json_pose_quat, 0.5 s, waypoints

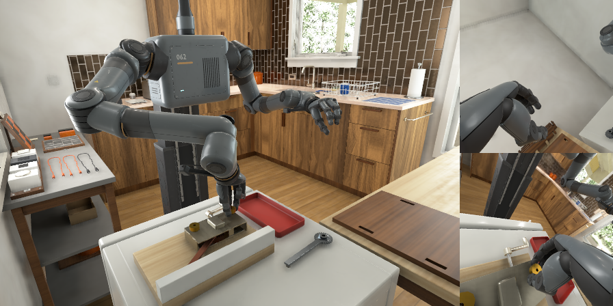R 488 -135 83, 3 1 -100, -64 77 -1, 16, tips 17 31 123, 25 63 124, 6 64 124, -14 43 56. L 508 249 253, 70 -30 -65, -60 25 -76, 36, tips 17 -21 124, 26 -73 125, 6 -73 124, -13 -40 67. Camera 1047 -506 482, -78 53 -33, 57 82 -4
{"right": {"position": [0.488, -0.135, 0.083], "rotation": [0.014, -0.340, 0.940, 0.001], "gripper": 0.016, "thumb": [0.017, 0.031, 0.123], "index": [0.025, 0.063, 0.124], "middle": [0.006, 0.064, 0.124], "ring": [-0.014, 0.043, 0.056]}, "left": {"position": [0.508, 0.249, 0.253], "rotation": [0.230, -0.501, 0.757, -0.351], "gripper": 0.036, "thumb": [0.017, -0.021, 0.124], "index": [0.026, -0.073, 0.125], "middle": [0.006, -0.073, 0.124], "ring": [-0.013, -0.040, 0.067]}}

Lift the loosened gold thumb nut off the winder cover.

{"right": {"position": [0.489, -0.133, 0.105], "rotation": [0.011, -0.712, 0.702, -0.003], "gripper": 0.002, "thumb": [0.019, 0.053, 0.115], "index": [0.024, 0.052, 0.121], "middle": [0.006, 0.051, 0.118], "ring": [-0.013, 0.042, 0.057]}, "left": {"rotation": [0.225, -0.504, 0.757, -0.351], "gripper": 0.035, "middle": [0.006, -0.074, 0.124]}}
